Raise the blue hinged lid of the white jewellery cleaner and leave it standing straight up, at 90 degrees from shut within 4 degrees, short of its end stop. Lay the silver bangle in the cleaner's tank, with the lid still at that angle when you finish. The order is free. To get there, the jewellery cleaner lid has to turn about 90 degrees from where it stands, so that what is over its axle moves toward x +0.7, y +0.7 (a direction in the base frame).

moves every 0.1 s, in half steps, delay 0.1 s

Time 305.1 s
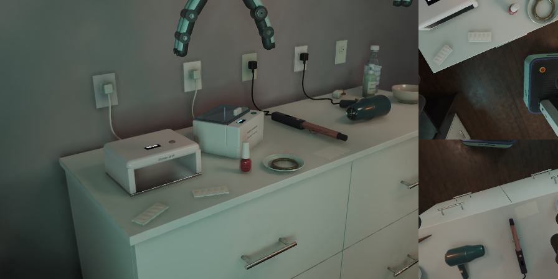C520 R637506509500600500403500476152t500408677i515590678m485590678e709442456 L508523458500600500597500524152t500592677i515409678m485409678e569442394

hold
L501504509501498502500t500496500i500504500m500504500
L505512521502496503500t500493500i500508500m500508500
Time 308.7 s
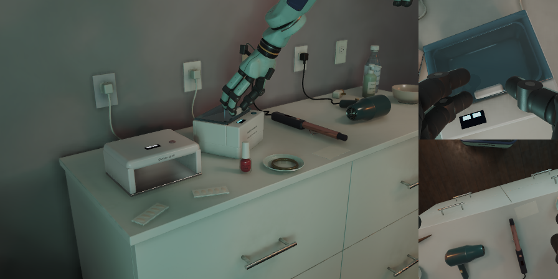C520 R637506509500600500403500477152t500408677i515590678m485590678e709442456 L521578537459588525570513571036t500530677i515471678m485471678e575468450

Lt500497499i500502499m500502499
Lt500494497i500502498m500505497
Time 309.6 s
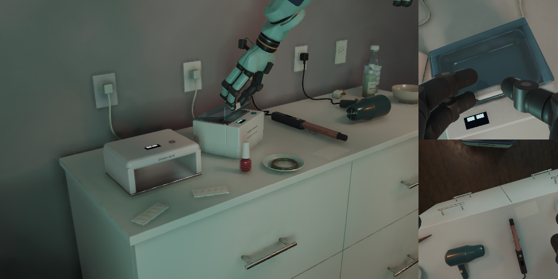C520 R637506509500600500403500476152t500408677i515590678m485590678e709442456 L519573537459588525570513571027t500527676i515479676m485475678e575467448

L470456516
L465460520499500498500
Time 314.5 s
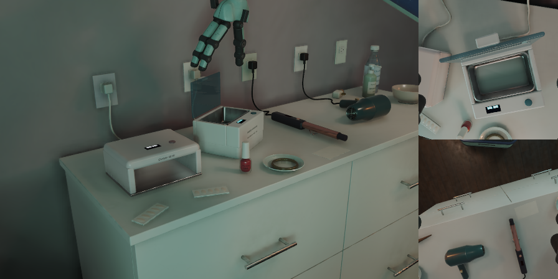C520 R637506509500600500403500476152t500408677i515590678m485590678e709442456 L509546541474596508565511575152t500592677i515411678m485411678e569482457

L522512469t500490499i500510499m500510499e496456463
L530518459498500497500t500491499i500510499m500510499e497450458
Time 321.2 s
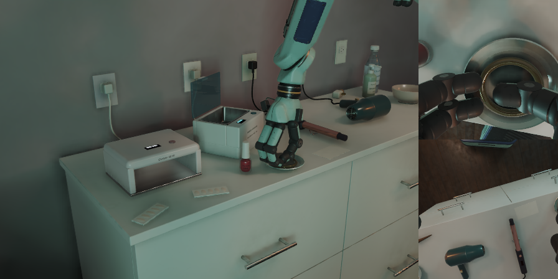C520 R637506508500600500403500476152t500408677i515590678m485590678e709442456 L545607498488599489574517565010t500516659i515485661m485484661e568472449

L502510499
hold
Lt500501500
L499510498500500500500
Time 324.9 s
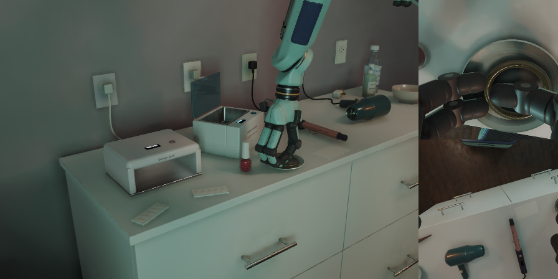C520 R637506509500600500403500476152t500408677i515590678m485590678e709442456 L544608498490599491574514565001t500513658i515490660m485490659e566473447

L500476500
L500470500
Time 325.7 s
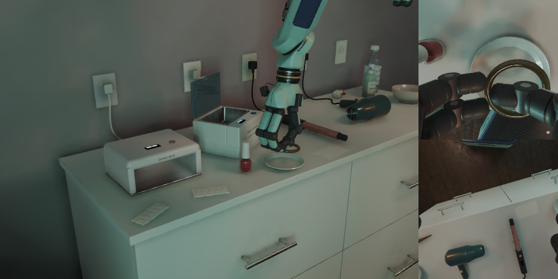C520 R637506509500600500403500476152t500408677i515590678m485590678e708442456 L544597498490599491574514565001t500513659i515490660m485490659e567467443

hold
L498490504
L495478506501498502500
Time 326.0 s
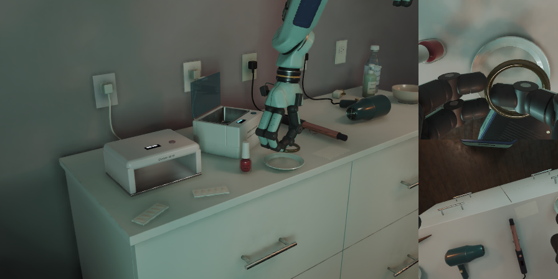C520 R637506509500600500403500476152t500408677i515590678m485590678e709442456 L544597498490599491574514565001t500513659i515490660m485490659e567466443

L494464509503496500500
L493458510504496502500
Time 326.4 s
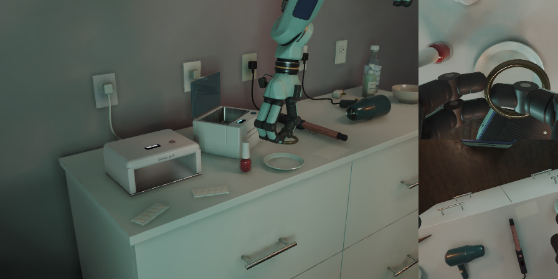C520 R637506509500600500403500476152t500408677i515590678m485590678e709442456 L543591500489599492573513567001t500513659i515490660m485490659e568464440

L481436521508492504500
L475434530509490506500
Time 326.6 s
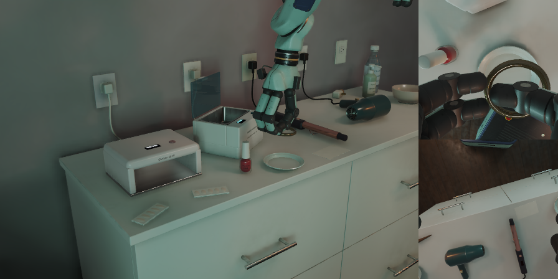C520 R637506509500600500403500476152t500408677i515590678m485590678e708442456 L542585501487599494571513569001t500513659i515490660m485490659e569461438

L464442543510488507500
L455452554511488509500
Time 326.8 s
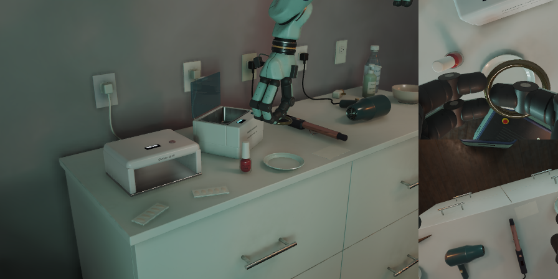C520 R637506509500600500403500476152t500408677i515590678m485590678e709442456 L539578504486599497569512572001t500513659i515490660m485490659e570459436

L446470562511488509500e492520520
L441486569514488510500t500488492m500508496
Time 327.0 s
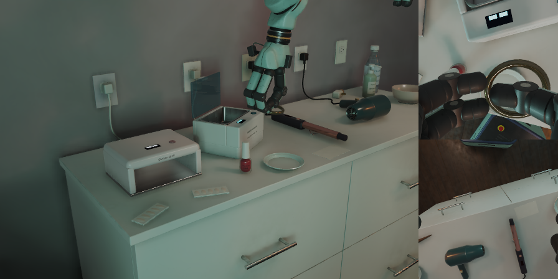C520 R637506509500600500403500476152t500408677i515590678m485590678e709442456 L534573510483598500565511575001t500513659i515490660m485490659e571459437

L439498570513488508500
L439500570511490509500
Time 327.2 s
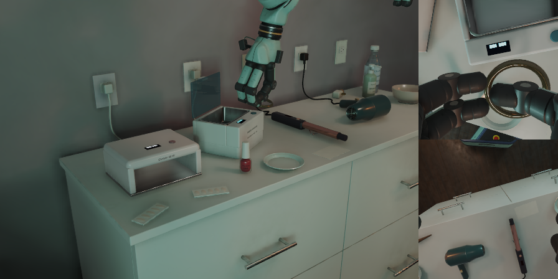C520 R637506509500600500403500476152t500408677i515590678m485590678e709442456 L528571517479598504561510578001t500513659i515490660m485490659e569462440

L439502570510492507500
L441508569509494506500
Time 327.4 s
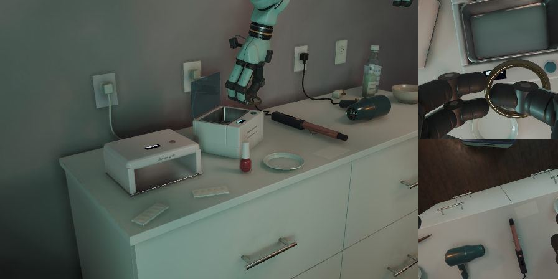C520 R637506509500600500403500476152t500408677i515590678m485590678e709442456 L522571524477597506558508581001t500513659i515490660m485490659e569467445

L448526561
L459548549
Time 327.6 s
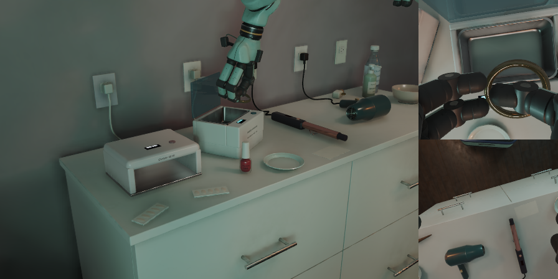C520 R637506509500600500403500476152t500408677i515590678m485590678e709442456 L517571530475597508556507583001t500513659i515490660m485490659e567474450

L476562529
L488568511
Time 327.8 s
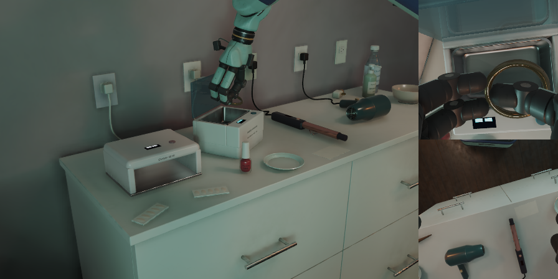C520 R637506509500600500403500476152t500408677i515590678m485590678e709442456 L511576537475596509555507583001t500513659i515490660m485490659e566482455

L499562506
L503556505
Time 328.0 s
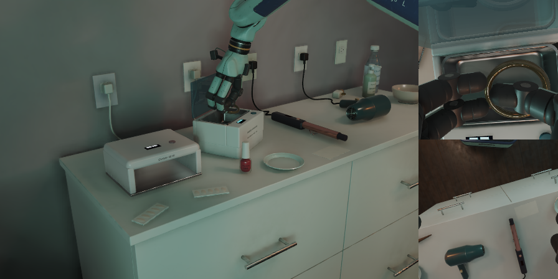C520 R637506509500600500403500476152t500408677i515590678m485590678e709442456 L509583539474596509555507583001t500513659i515490660m485490659e565487457

L503544508
L502536506m500507497
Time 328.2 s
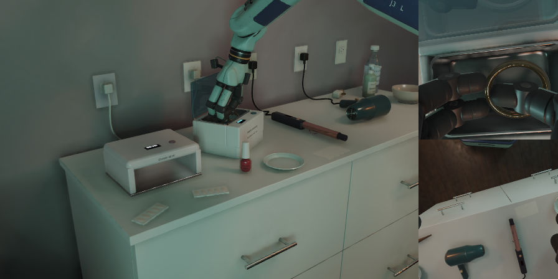C520 R637506509500600500403500476152t500408677i515590678m485590678e709442456 L510589539474596509555507583001t500513659i515490660m485490659e564490458

L501524504
L501518502
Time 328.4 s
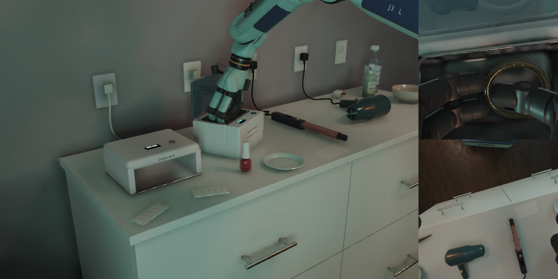C520 R637506509500600500403500476152t500408677i515590678m485590678e709442456 L510593540474596509555507583001t500513659i515490660m485490660e564492460

L500508500
hold
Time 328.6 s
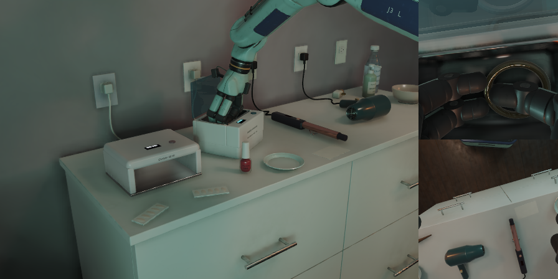C520 R637506509500600500403500476152t500408677i515590678m485590678e709442456 L510595540474596510555507583001t500513659i515490660m485490660e564494460

hold
L500502500t500494496i500505497m500504498
L498502501t500500501i500501500m500501500
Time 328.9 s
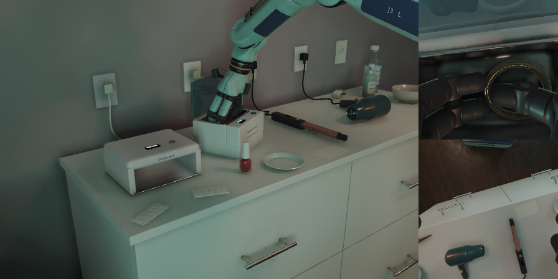C520 R637506509500600500403500476152t500408677i515590678m485590678e709442456 L510595540474596509555507583001t500513658i515489660m485490660e564494460

L498500501t500501500i500499500m500499500
hold
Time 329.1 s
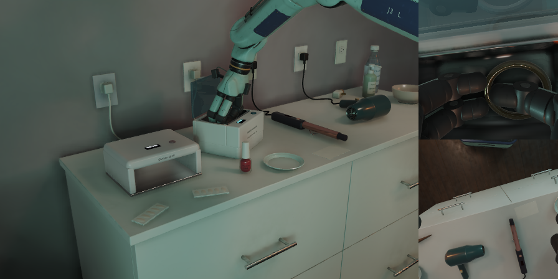C520 R637506509500600500403500476152t500408677i515590678m485590678e709442456 L510595540474596509555507583001t500513658i515489660m485490660e564494460

L500496500t500502499i500498500m500498500
L500492500t500502500i500498500m500497500
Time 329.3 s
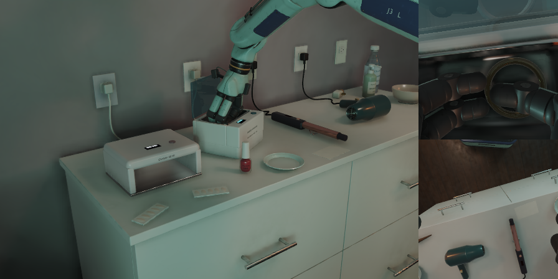C520 R637506509500600500403500476152t500408677i515590678m485590678e709442456 L510595541474596509555507583001t500513659i515489660m485490660e564494460

L502484499t500503500i500497500m500495500
L503474498t500502500i500497500m500497500e496486491
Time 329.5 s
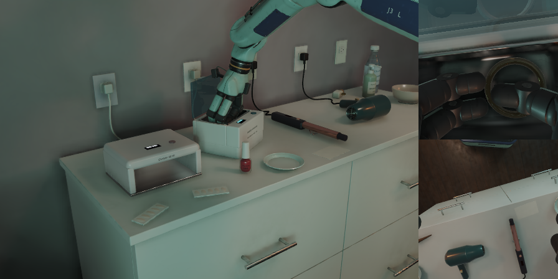C520 R637506509500600500403500476152t500408677i515590678m485590678e709442456 L510595541474596509555507583003t500514658i515488660m485489660e564494460

L505462497
L507454495
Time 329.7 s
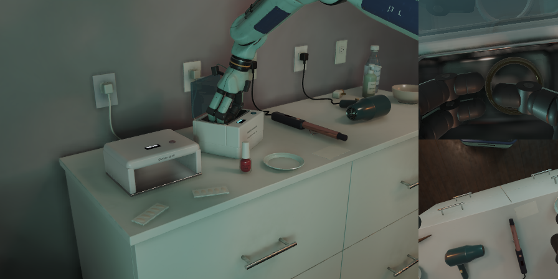C520 R637506509500600500403500476152t500408677i515590678m485590678e709442456 L510592540474596510555507583008t500516658i515486660m485486660e564492459

L509444496
L509442496
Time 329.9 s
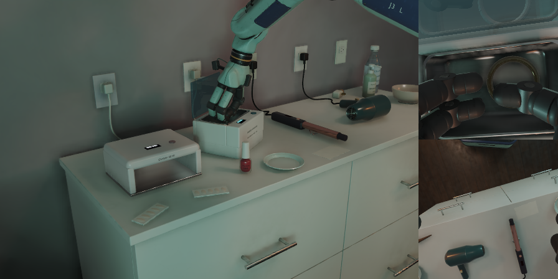C520 R637506509500600500403500476152t500408677i515590678m485590678e708442456 L511587540474596510555507583009t500517658i515485660m485485660e564489458

L509446496
L507458495499500498500
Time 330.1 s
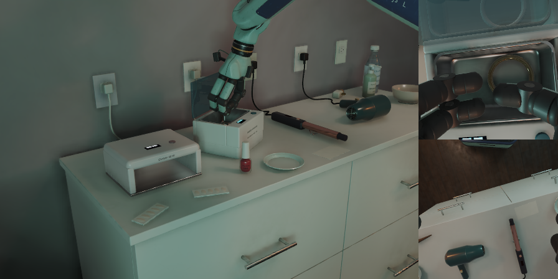C520 R637506509500600500403500476152t500408677i515590678m485590678e708442456 L512581539474596510555506583009t500517658i515485660m485485660e565485456

L503474498
hold
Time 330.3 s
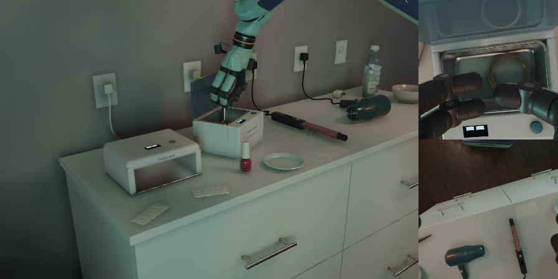C520 R637506509500600500403500476152t500408677i515590678m485590678e708442456 L512576539474596510556506583009t500517658i515485660m485485660e566483455

hold
hold
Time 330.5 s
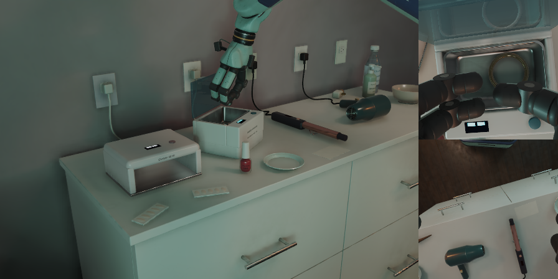C520 R637506509500600500403500476152t500408677i515590678m485590678e709442456 L513575539474596510555506583009t500517658i515485660m485485660e566482455

hold
L513486491t500503500i500497499m500497500
L529468482t500506500i500493499m500493500
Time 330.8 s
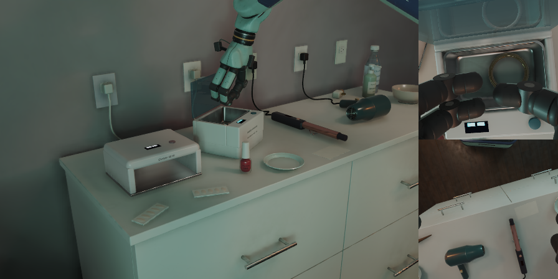C520 R637506509500600500403500476152t500408677i515590678m485590678e709442456 L513575539475596509555507583009t500517658i515485660m485485660e566483455

L546448475t500509501i500490500m500490500
L554442469t500511501i500489500m500489500
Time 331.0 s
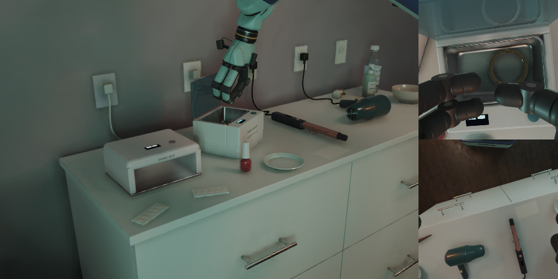C520 R637506509500600500403500476152t500408677i515590678m485590678e708442456 L515573537475596510555506583014t500519658i515482660m485483660e568478453

L551444469t500511500i500489500m500489500
L544452472t500511501i500489502m500489502
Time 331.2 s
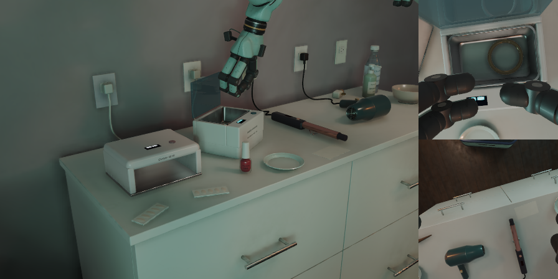C520 R637506509500600500403500476152t500408677i515590678m485590678e708442456 L521567534474596510556506583027t500526659i515476660m485476660e570471449

L534462479t500511506i500489507m500489507
L527474486t500509509i500491509m500490509
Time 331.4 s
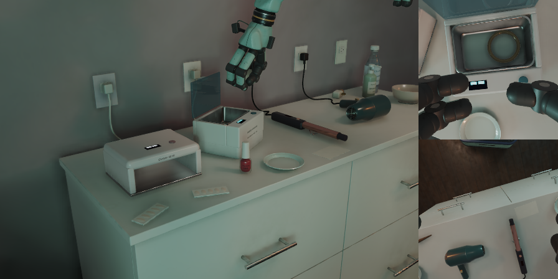C520 R637506509500600500403500476152t500408677i515590678m485590678e708442456 L526561531474596510556506583041t500533659i515469660m485469660e573465446

L514486492t500506506i500494506
Lt500504504
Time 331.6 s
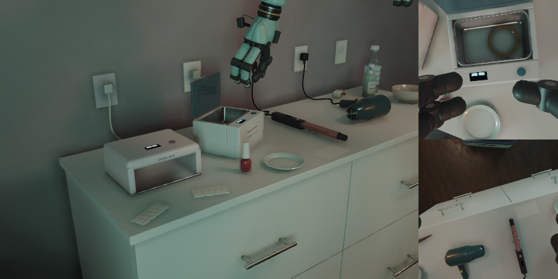C520 R637506509500600500403500476152t500408677i515590678m485590678e708442456 L528558530474596510555506583055t500540665i515462666m485462666e574462443

Lt500501501
hold
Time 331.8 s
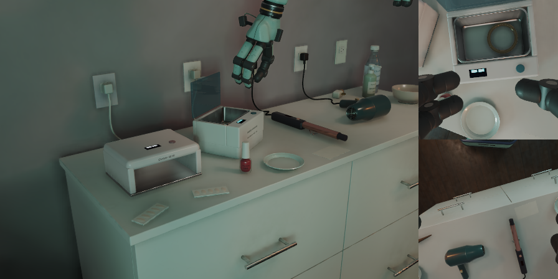C520 R637506509500600500403500476152t500408677i515590678m485590678e708442456 L529558529474596510555506583060t500542668i515459669m485459669e575462443

hold
Lt500499499
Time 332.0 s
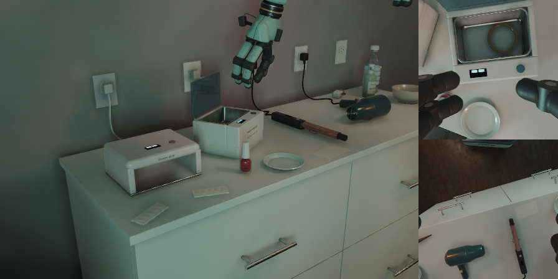C520 R637506509500600500403500476152t500408677i515590678m485590678e709442456 L529558529474596509555507583061t500543668i515459669m485459669e575462443

hold
hold
